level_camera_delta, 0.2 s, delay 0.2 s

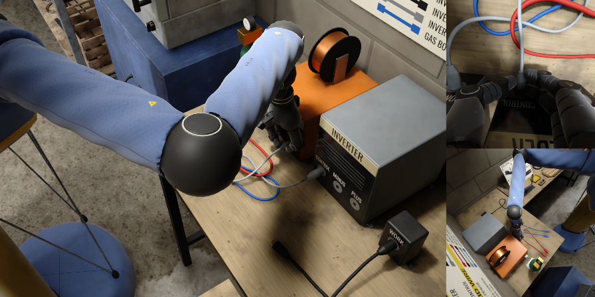R 119 937 834, 10 99 6, -55 0 84, 11, tips 0 -18 176, 15 14 177, -15 16 178. Base. Camera 1011, -4 75 66, 100 6 0

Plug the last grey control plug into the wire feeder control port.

R499499499500500500507t500496500i500504500m500504500 B500500500
